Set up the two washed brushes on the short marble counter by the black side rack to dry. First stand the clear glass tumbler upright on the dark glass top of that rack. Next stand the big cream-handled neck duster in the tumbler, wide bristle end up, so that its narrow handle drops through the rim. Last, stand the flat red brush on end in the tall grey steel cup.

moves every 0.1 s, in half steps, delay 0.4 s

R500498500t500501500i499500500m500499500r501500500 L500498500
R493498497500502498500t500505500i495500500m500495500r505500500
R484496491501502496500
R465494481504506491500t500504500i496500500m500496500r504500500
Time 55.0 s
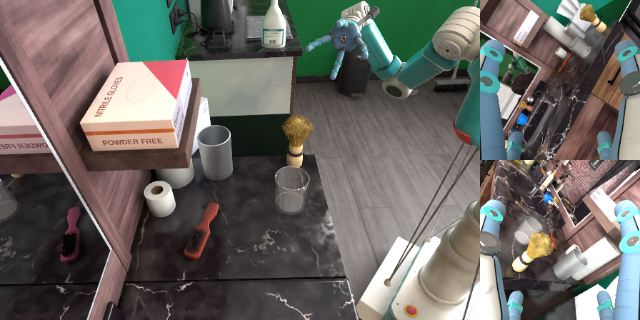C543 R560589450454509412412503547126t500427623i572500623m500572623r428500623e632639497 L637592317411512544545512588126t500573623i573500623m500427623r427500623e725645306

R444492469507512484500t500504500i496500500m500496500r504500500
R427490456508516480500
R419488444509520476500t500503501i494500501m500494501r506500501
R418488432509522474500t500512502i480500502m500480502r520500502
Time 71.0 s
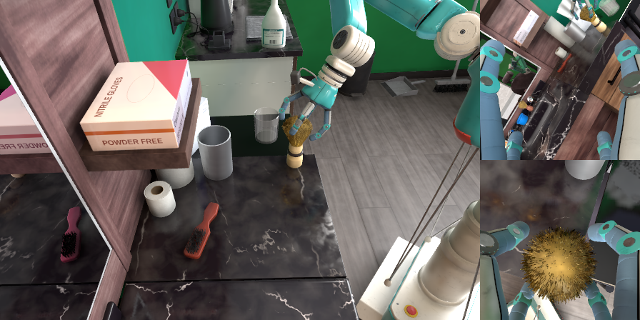C543 R532618411450585484536537586077t500453623i544500623m500544623r456500623e572551487 L637592317411512544545512588126t500573623i573500623m500427623r427500623e725645306

Ri495500500m500495500r505500500
Rt500505500i495500500m500495500r505500500
Rt500505500i495500500m500495500r505500500
Rt500501500i499500500m500499500r501500500
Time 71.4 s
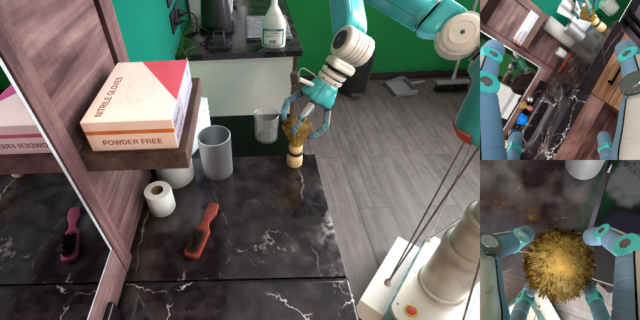C543 R532618411450585484536537586067t500459623i539500623m500539623r461500623e572550487 L637592317411512544545512588126t500573623i573500623m500427623r427500623e725645306

Rt500504499i492500498m500492498r508500498
Rt500509498i486500496m500486496r514500496
Rt500512496i482500494m500482494r518500494
R502496500t500512497r517500495
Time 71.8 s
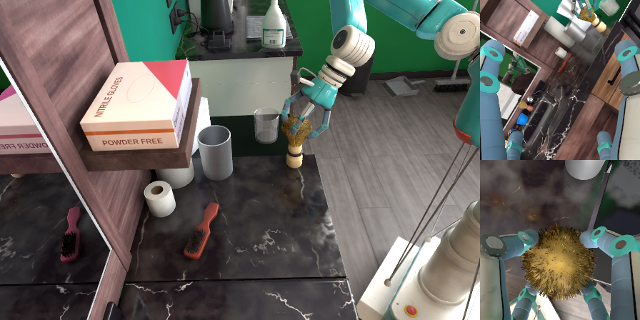C543 R532618411450585484536537586058t500464623i534500623m500535623r465500623e572550487 L637592317411512544545512588126t500573623i573500623m500427623r427500623e725645306

R502486502
R503472503
R502452510500504500500i484500495
R498432519500506500500
R493418534500510500500
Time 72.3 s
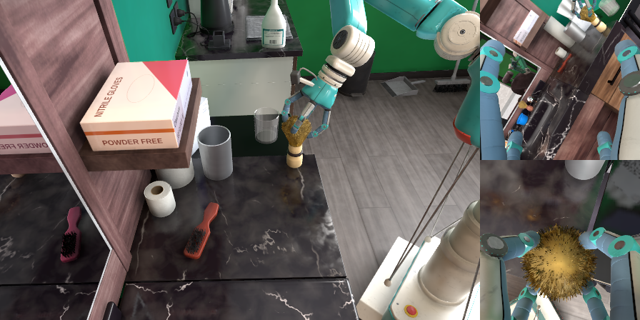C543 R532618411450585484536537586055t500465623i533500623m500533623r466500623e572551487 L637592317411512544545512588126t500573623i573500623m500427623r427500623e725645306

R486412548500512500500
R480416561500516500500
R474428571500520500500
R466446583500522500500
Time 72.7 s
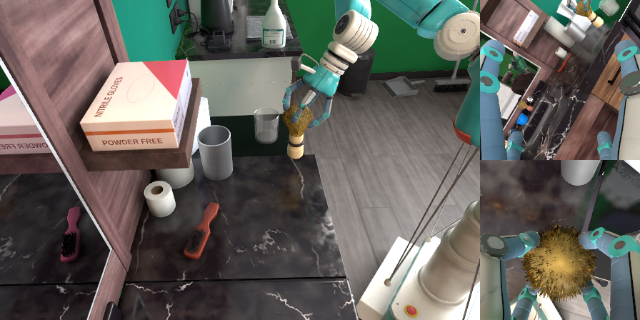C543 R532609413450585485538537585055t500465623i533500623m500533623r466500623e576545489 L637592317411512544545512588126t500573623i573500623m500427623r427500623e725645306

R464464589500522500500
R462492592500524500500
R463520586500522500500
R468540570502518500500
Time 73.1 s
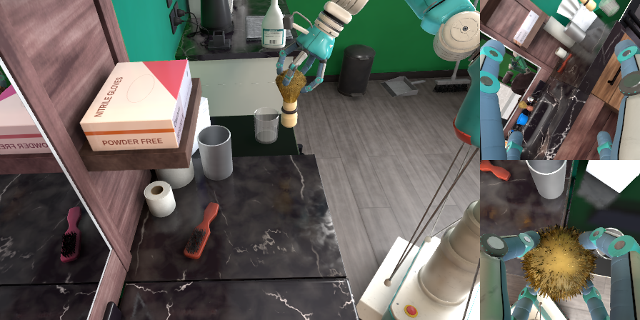C543 R528592426448585492548537579055t500465623i533500623m500533623r466500623e590534492 L637592317411512544545512588126t500573623i573500623m500427623r427500623e725645306

R478548550502514502500
R489542527500508502500
R498528511500504500500
R501512504
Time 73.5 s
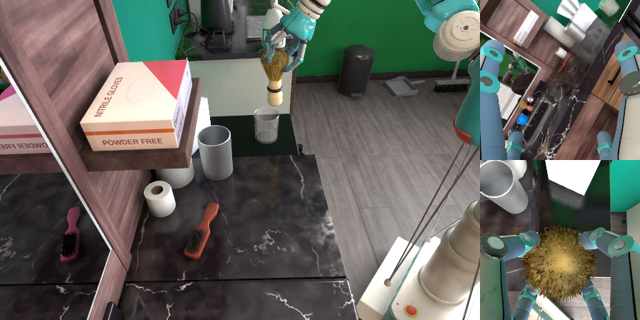C543 R520590445448585500561537570055t500465623i533500623m500533623r466500623e598530494 L637592317411512544545512588126t500573623i573500623m500427623r427500623e725645306

hold
hold
hold
hold
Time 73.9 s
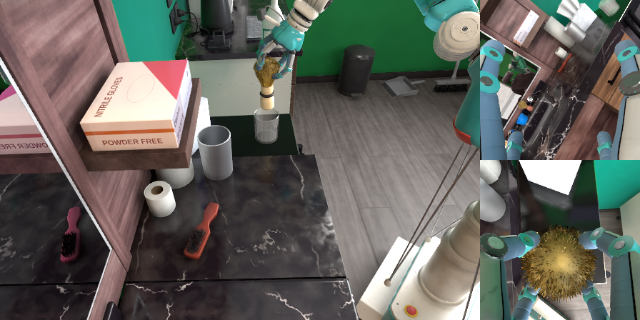C543 R516599452448585504566537566055t500465623i533500623m500533623r466500623e597530494 L637592317411512544545512588126t500573623i573500623m500427623r427500623e725645306

R502508500
R502520500
R500538500
R500552500
R500562500
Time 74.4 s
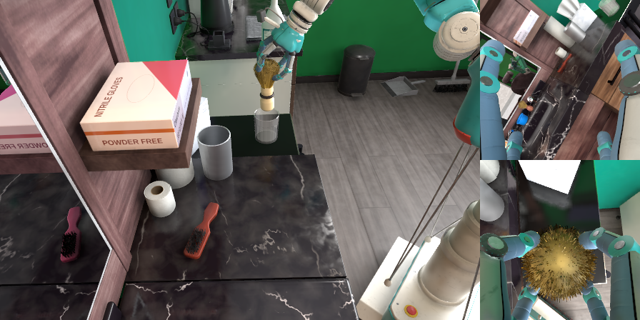C543 R516600453448585504566537566055t500465623i533500623m500533623r466500623e597530494 L637592317411512544545512588126t500573623i573500623m500427623r427500623e725645306

R500562502
R502558500
R502548500
R500534502
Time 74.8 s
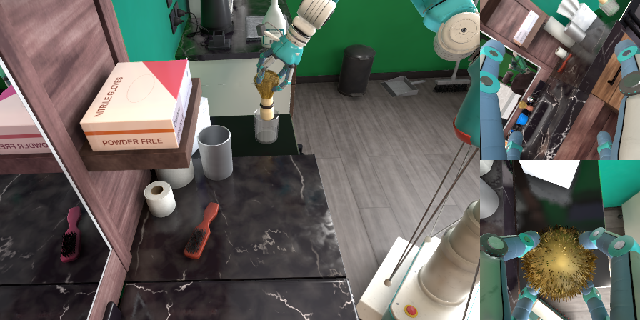C543 R516609452448585504566537566055t500465623i533500623m500533623r466500623e593532493 L637592317411512544545512588126t500573623i573500623m500427623r427500623e725645306

R500522502t500508498i488501497m500487497r513501497
R500510500t500503499i496500499m500496499r504500499
R500502500t500499500i501500500m500501500r499500500
R500500502t500498500i502500500m500502500r498500500
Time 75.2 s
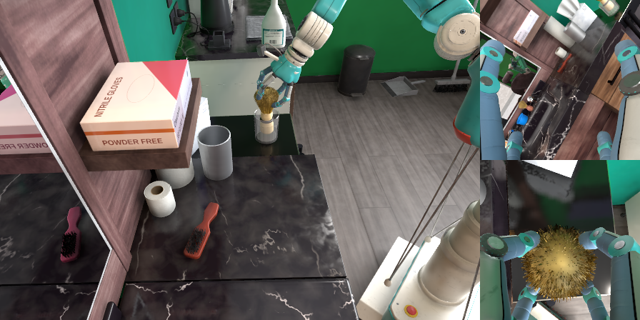C543 R516622452448585504566537566055t500465623i533500623m500533623r466500623e588536492 L637592317411512544545512588126t500573623i573500623m500427623r427500623e725645306

R500500502t500497500i503500500m500503500r497500500
Rt500496500i504500500m500504500r496500500
Rt500488500i513500500m500513500r488500500
Rt500490500r488500500
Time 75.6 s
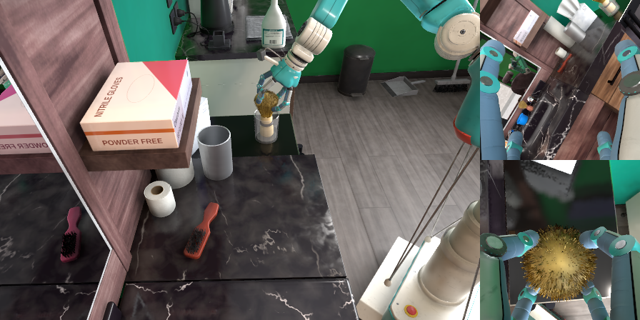C543 R516624452448585504566537566058t500464623i535500623m500535623r465500623e586537492 L637592317411512544545512588126t500573623i573500623m500427623r427500623e725645306

hold
hold
R506488499
R511476494
